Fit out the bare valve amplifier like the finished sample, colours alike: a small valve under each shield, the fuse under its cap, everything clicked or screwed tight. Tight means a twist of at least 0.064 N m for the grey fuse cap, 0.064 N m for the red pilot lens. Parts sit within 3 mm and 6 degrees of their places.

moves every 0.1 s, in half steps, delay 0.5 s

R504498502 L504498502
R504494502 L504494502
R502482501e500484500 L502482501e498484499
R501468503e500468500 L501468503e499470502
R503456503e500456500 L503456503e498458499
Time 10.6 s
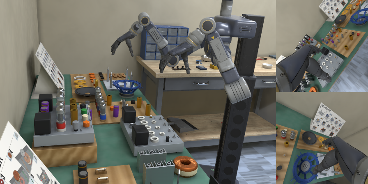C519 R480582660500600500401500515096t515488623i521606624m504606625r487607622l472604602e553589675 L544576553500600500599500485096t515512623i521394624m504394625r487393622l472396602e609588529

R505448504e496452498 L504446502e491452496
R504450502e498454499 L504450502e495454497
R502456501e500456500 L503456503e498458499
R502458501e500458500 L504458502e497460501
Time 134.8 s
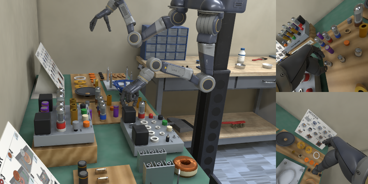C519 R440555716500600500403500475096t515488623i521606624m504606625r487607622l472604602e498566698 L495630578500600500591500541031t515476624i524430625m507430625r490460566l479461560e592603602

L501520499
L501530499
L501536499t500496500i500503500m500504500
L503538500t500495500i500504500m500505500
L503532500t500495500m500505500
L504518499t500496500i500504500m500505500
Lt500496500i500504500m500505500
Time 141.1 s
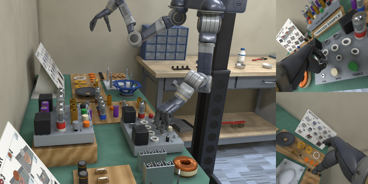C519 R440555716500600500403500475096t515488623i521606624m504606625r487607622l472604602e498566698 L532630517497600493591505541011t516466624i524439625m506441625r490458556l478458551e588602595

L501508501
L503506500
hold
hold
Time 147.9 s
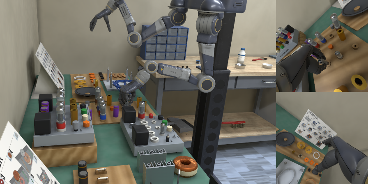C519 R440555716500600500403500475096t515488623i521606624m504606625r487607622l472604602e498566698 L491634594500600500597500525011t515467623i524441625m506441625r490460563l479461556e592603602

L549458423
L552476418i496515494m501515492r500499498l500499498
L554490413
L552496412
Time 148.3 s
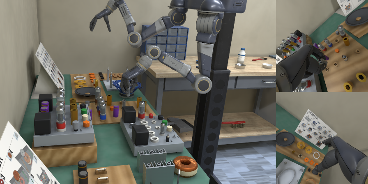C519 R440556716500600500403500475096t515488623i521606624m504606625r487607622l472604602e498566698 L493614590500600500597500525010t515466623i525442625m504441625r490460560l479460554e586602594

L554498413r499499499
L554498413
L554500413
L551510419
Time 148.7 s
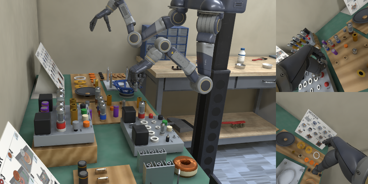C519 R440555715500600500403500475096t515488623i521606624m504606625r487607622l472604602e498566698 L503604574500600500597500525010t515467623i525442625m505441625r490459557l478459552e586602593

L547520427
L538526441
L528534456
L521542467
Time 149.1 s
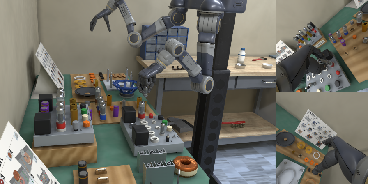C519 R440555715500600500403500475096t515488623i521606624m504606625r487607622l472604602e498566698 L514603554500600500597500525010t516467623i524442625m506441625r490457556l478458551e587602593

L517548474
L514552482
L510554488
L507548493
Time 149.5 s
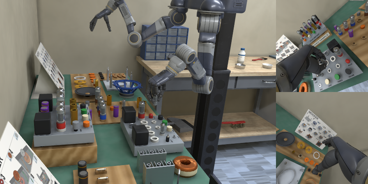C519 R440555715500600500403500475096t515488623i521606624m504606625r487607622l472604602e498566698 L524607538500600500597500525010t516467623i524442625m506441625r489457556l478458551e587602590

L504538499
L503522500
hold
hold
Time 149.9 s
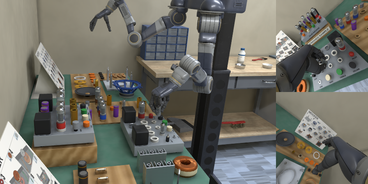C519 R440555715500600500403500475096t515488623i521606624m504606625r487607622l472604602e498566698 L528618532500600500597500525010t516467623i524442625m506441625r489457556l478458551e588602593

hold
hold
hold
hold
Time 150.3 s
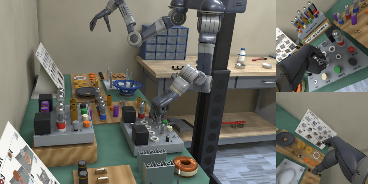C519 R440555715500600500403500475096t515488623i521606624m504606625r487607622l472604602e498566698 L529627531500600500597500525010t516467623i524442625m506441625r489457556l478458551e589603597

L500502503497500503500
L500504503495500507500
L501510504497500506500
L501516501
L501520501
L501520501
L503526503
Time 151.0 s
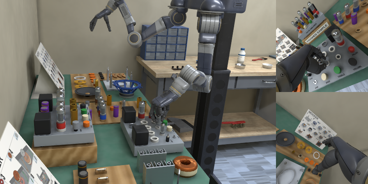C519 R440555715500600500403500475096t515488623i521606624m504606625r487607622l472604602e498566698 L528627531499600499597502525010t516467623i524442625m506441625r489457556l478458551e589603598

L504530504
L503524503
L503522503
L503514503
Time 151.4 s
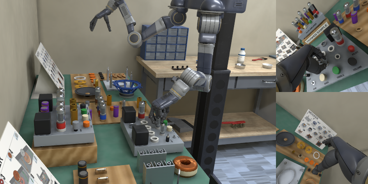C519 R440555716500600500403500475096t515488623i521606624m504606625r487607622l472604602e498566698 L528630531496600497597504525010t515467623i524442625m506441625r489457556l478458551e589603601

L501506501
L501504501
hold
hold
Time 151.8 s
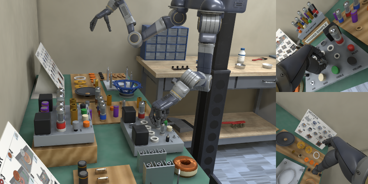C519 R440556716500600500403500475096t515488623i521606624m504606625r487607622l472604602e498566698 L528631531496600496597505525010t515467623i524443625m506441625r489457556l478458551e589603602

hold
L503502503500502500500t502479492i498510496m500511495
L501500501500504500500t501493498i499504499m500504499
L501500501t500501500i500499500m500499500
